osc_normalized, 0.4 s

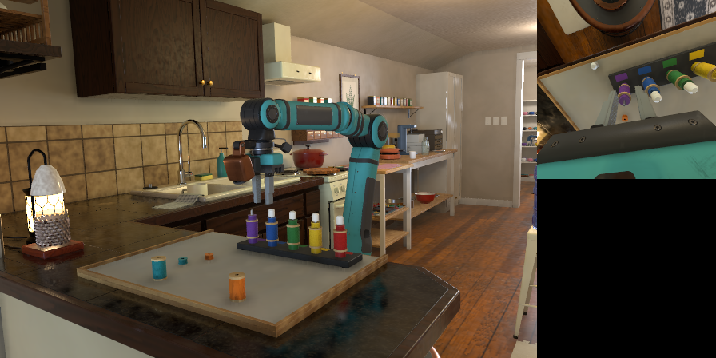R 426 137 143, 0 1 -100, -33 95 0, 31. Camera 1010 1173 337, -50 -86 -12, -86 51 -4

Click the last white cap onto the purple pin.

[-0.057, -0.365, -0.362, -0.001, -0.006, -0.115, 0.40]
